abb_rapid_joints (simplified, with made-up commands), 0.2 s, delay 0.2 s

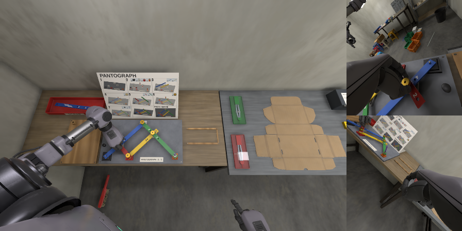R joints -38 27 131 41 -57 -34, 251 -269 166, 0 0 -100, 70 71 0, 0, tips 33 78 95, 26 110 121, 5 40 64, -11 37 59, -27 36 54. L joints -21 36 92 70 -86 -119, 189 398 47, 2 -1 -100, 38 92 0, 17, tips 15 -31 124, 22 -63 125, 5 -62 125, -12 -43 56, -28 -40 51. Torso joints 623. Base. Head 35 68. Camera 207 33 939, 31 22 -93, 57 -82 0
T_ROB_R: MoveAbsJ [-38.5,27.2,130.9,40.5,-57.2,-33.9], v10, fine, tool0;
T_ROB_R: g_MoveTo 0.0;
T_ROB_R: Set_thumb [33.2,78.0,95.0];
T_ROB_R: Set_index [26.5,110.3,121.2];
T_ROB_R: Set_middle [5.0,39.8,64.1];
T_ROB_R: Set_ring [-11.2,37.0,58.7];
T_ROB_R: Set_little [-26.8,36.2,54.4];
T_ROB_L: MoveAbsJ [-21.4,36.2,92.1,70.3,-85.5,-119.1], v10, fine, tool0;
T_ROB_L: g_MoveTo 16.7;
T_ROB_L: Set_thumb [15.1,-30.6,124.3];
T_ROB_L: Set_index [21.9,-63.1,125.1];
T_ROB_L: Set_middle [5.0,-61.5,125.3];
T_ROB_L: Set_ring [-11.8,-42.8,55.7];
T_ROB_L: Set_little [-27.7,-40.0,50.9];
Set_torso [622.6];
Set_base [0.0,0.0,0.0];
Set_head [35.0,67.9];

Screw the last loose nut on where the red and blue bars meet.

T_ROB_R: MoveAbsJ [-38.4,27.1,130.9,40.7,-57.2,-33.9], v10, fine, tool0;
T_ROB_R: Set_thumb [32.9,78.1,94.4];
T_ROB_R: Set_index [26.3,110.4,121.2];
T_ROB_R: Set_middle [5.0,40.0,64.7];
T_ROB_R: Set_ring [-11.1,37.1,58.6];
T_ROB_R: Set_little [-26.6,36.2,54.4];
T_ROB_L: MoveAbsJ [-12.6,21.9,89.7,36.2,-111.2,-156.9], v800, fine, tool0;
T_ROB_L: g_MoveTo 1.9;
T_ROB_L: Set_thumb [18.4,-60.9,112.3];
T_ROB_L: Set_index [21.0,-47.8,119.9];
T_ROB_L: Set_middle [5.0,-46.8,118.8];
T_ROB_L: Set_ring [-11.6,-42.3,56.0];
T_ROB_L: Set_little [-27.3,-39.2,51.6];
